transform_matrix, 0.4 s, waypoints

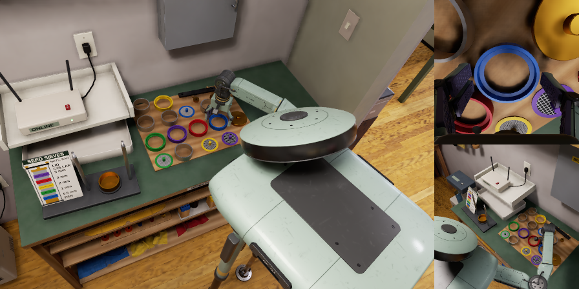R 626 -265 837, 0 0 -100, -89 -46 0, 95. Base. Camera -50 462 1975, 40 -44 -80, -64 -76 11
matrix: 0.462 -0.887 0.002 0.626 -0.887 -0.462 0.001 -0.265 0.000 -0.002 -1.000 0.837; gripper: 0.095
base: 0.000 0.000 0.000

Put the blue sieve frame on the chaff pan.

matrix: 0.465 -0.885 0.002 0.626 -0.885 -0.465 0.001 -0.265 0.000 -0.002 -1.000 0.837; gripper: 0.081
